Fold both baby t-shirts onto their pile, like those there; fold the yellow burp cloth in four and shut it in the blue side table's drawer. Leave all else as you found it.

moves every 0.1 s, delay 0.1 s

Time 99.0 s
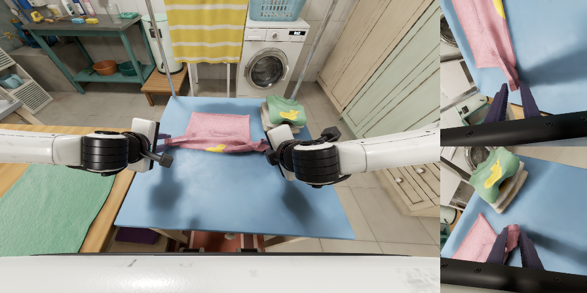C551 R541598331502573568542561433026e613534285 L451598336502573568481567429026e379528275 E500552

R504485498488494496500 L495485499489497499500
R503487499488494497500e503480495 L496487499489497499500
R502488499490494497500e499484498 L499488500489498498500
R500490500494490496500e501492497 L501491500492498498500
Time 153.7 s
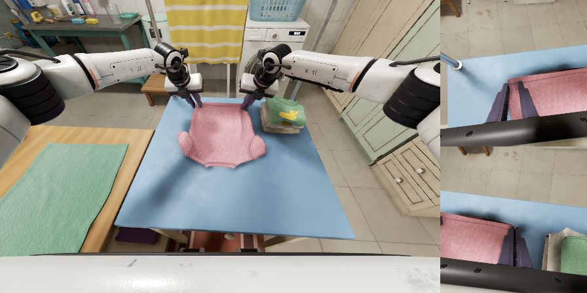C551 R526602389481590539598520501002e582531302 L473601391515590541599487492027e420530302 E500552

L498480488501505502500
L499481487501505503500e490485496
L502483486501506503500e491484495
Re499495500 L504485485500506502500
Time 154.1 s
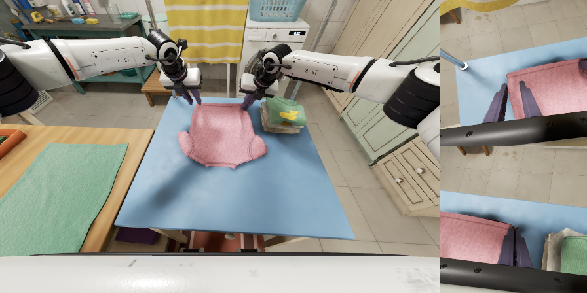C551 R526602389481590539598520501002e582531302 L473593385515590542598491485028e415524300 E500552

L507488483500508501500
L510491480500511499503
L514494478499512499500
L516495478499512499500
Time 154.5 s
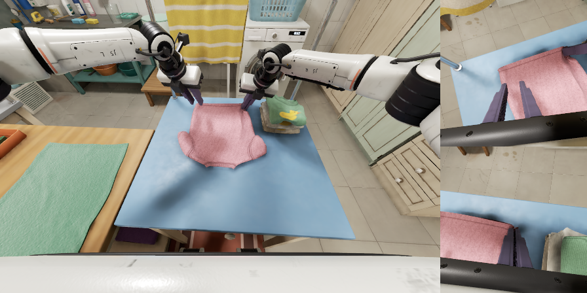C551 R526602389481590539598520501002e582530302 L476588377520589540595492471028e410520298 E500552

L517496477500512499500
L517497476500512499500
L517497476499512499500
L517497477499512499500
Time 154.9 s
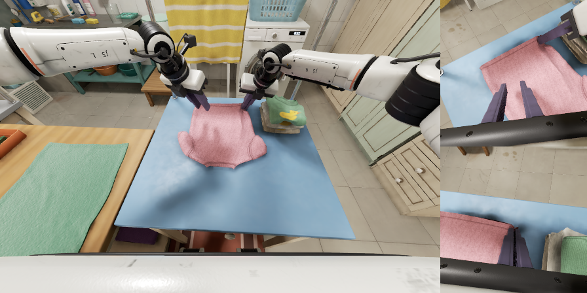C551 R526602389481590539598520501002e582530302 L484586367528589535588491454031e407519296 E500552

L518497476499512499500
L518497476500512499500
L518497476500512499500
L518498477499512499500
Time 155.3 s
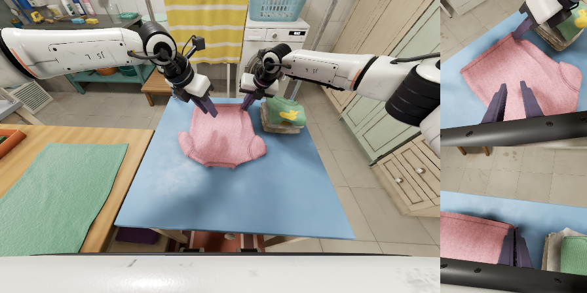C551 R526602389481590539598520501002e582530302 L492585356535589529578490438031e405520296 E500552

L519499478499512499500
L520499480500512499500
L522500482501511499500
L524501484503509499500
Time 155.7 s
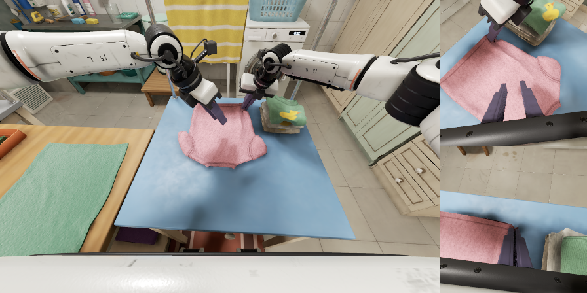C551 R526602389481590539598520501002e582530302 L501584347541588522565489425031e406520296 E500552

L525503486503508498500e510498504
L526504487503508498500e513498505
L527503488504507499500e515501506
L527504488504507499500
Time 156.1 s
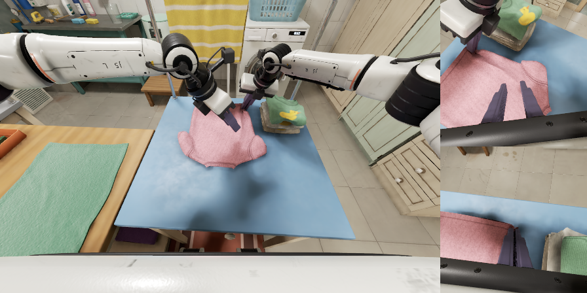C551 R526602389481590539598520501002e582530302 L512585341545587521555491417031e411520298 E500552

L527504488503508499500
R500500500 L527504488503508499500
L527504489504508498500
L527504489504508498500
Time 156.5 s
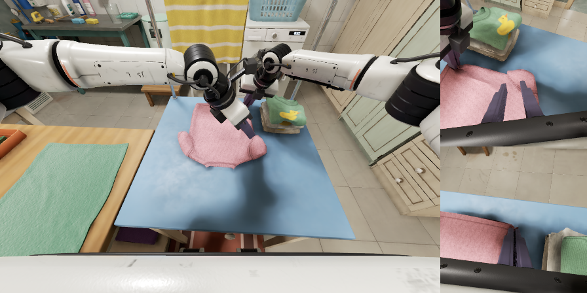C551 R526602389481590539598520501002e582530302 L524587335549585520544495411031e419522301 E500552

L527504488503508499500
L525504489503507499500
L515502494502504499500
L504501498
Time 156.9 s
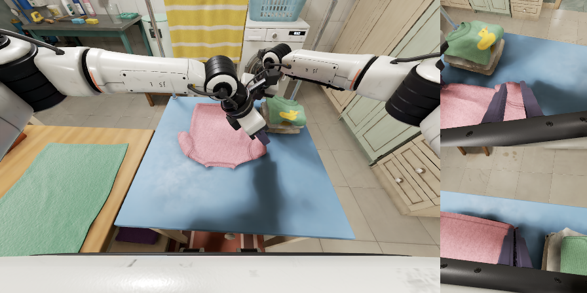C551 R526602389481590539598520501002e582530302 L535589330552583518534499406031e426524303 E500552

hold
hold
L500501500
L501507500
L502514500
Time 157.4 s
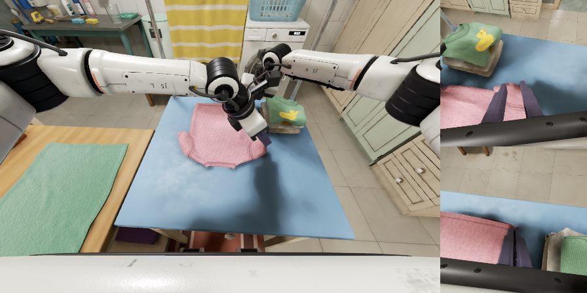C551 R526602389481590539598520501002e582530302 L536589330553583519534499406031e427524303 E500552

L502517500
L502517499
L502517499
L502516500e505506501
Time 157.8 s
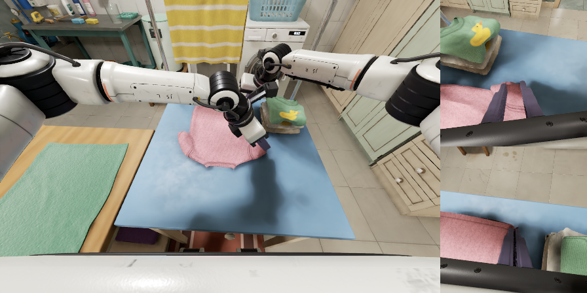C551 R526602389481590539598520501002e582530302 L537596330553583518534499406031e428528304 E500552

L501512500e502502500
L501507500
L500506500
L500505500
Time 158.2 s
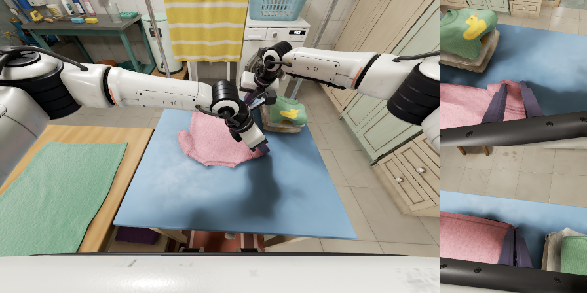C551 R526600389481590539598520501002e582529302 L537600330553583519534499406031e430528304 E500552

hold
hold
hold
L499503499500500500494
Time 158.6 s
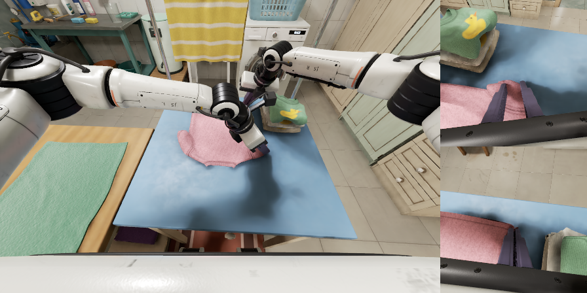C551 R526600389481590539598520501002e582529302 L538601330553583519534500406031e430529304 E500552

L499503500
L500503500499500501500
hold
L500503499
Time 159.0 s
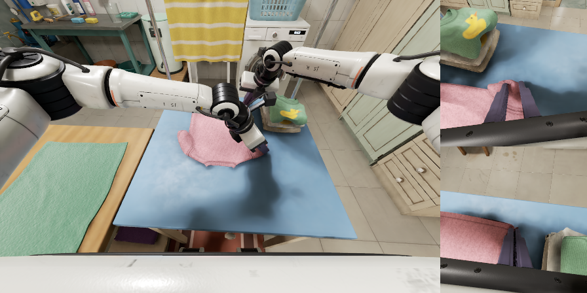C551 R526600389481590539598520501002e582529302 L538601330553583519534500406025e430529304 E500552

hold
L500503499499500500494
hold
L500503500
hold
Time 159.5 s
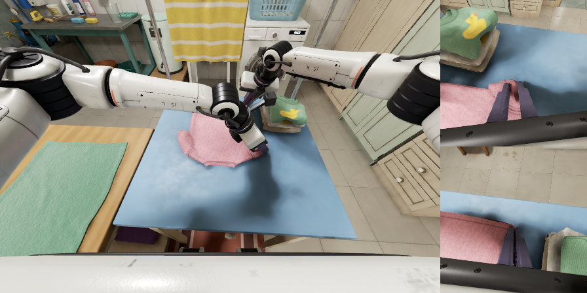C551 R526600389481590539598520501002e582529302 L538601331553583519534500406019e430529304 E500552

L500503499500500500494
L500503500
hold
hold
L500503499499500501494
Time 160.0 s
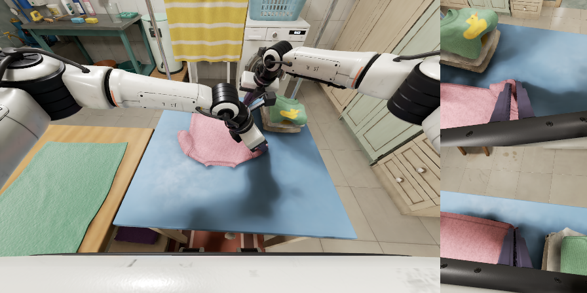C551 R526600389481590539598520501002e582529302 L538601331553582520534500406013e430529304 E500552

L500503500499500501494
hold
hold
hold
hold
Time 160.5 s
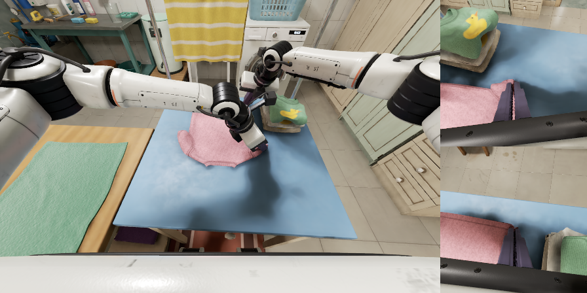C551 R526600389481590539598520501002e582529302 L538601331553583519534500406006e430529304 E500552

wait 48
R500495500501500498500 L498494499501503499500
R499491500501501495500 L497485500503505499500e491490499
R498489500501502494500 L495479501504505498500
R497489500502502494500 L492479500504504498500
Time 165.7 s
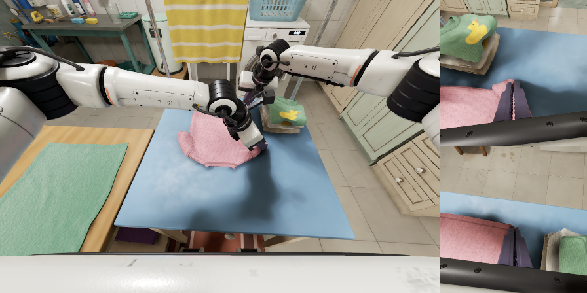C551 R526600389486590540599515500002e581529302 L537598331555581519530503405005e428529304 E500552

R497491500502501494500 L489481500504504499500
R496490500501501495500 L487481501504505499500
R496490500501501495500 L485483500503505498500
R495491501502501494500 L483485501503505498500
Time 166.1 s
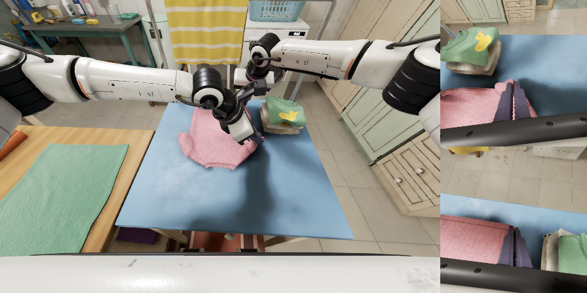C551 R524595389495590543600507498002e577524303 L531590331558579520523508403005e421525302 E500552

R494493500502502494500 L482487501504505499500
R493494500502502494500 L480489501504505499500
R494496500501501494500 L479492501504505498495
R493498500501501494500 L478494501504505498500
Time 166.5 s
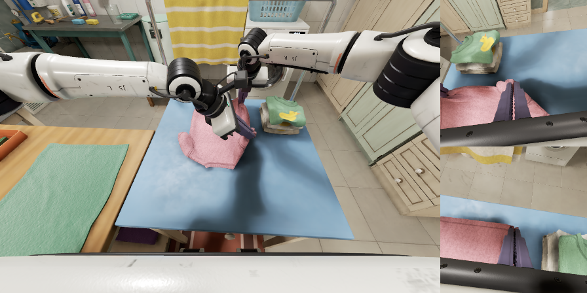C551 R522592389504589545600498496002e571522304 L523585331561576520516513402005e411524299 E500552

R493499501502501494500 L478497501504505499500
R493499500502501494500 L479499500503504499500
R493500500502502494500 L479503500503504499500
R493502500501502494500 L480506501504505499500
